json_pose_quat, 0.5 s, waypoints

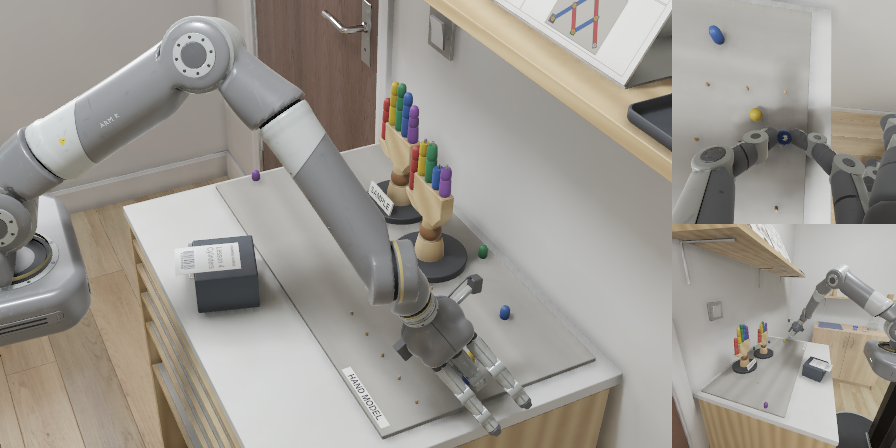R 694 -320 45, 51 0 -86, 9 -99 6, 11, tips 0 -18 175, 30 115 164, 0 16 178, -30 115 165. Base. Camera 100 -1262 1127, 30 75 -59, 93 -37 0
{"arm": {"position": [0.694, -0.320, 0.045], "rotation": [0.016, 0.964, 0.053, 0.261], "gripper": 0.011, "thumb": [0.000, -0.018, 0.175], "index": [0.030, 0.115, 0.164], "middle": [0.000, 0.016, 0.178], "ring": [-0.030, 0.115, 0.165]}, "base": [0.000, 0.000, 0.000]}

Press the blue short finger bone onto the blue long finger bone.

{"arm": {"position": [0.721, -0.268, 0.120], "rotation": [0.066, 0.957, -0.121, 0.254], "gripper": 0.000, "thumb": [0.000, 0.008, 0.162], "index": [0.030, 0.101, 0.174], "middle": [0.000, -0.026, 0.153], "ring": [-0.030, 0.108, 0.171]}}
